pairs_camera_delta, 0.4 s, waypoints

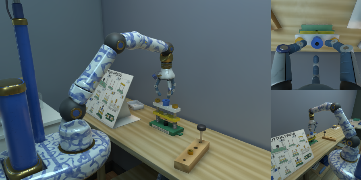R 173 23 1293, 4 96 28, -17 -27 95, 58, tips 0 -37 146, 32 19 147, -32 19 147. Base. Camera 612, -3 -96 -29

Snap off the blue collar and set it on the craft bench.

position x=-2 y=+10 z=+7 rotation rx=+0.2 ry=-0.1 rz=+0.1 grip=+1 thumb thumb_x=+0 thumb_y=+0 thumb_z=+0 index index_x=+1 index_y=+0 index_z=+0 middle middle_x=-1 middle_y=+0 middle_z=+0 | base forward=+0 left=+0 turn_left=+0.0
